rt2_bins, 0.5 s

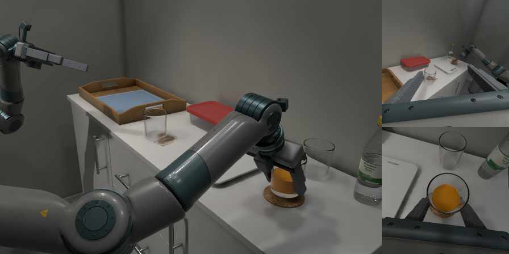R 846 -525 41, 56 8 -82, 14 -99 0, 73. L 562 129 250, 58 -80 -15, -72 -59 36, 128. Camera 254 -945 466, 55 75 -38, 81 -59 1

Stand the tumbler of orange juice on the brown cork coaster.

0 128 128 121 128 128 128 129 128 128 128 128 128 128 0
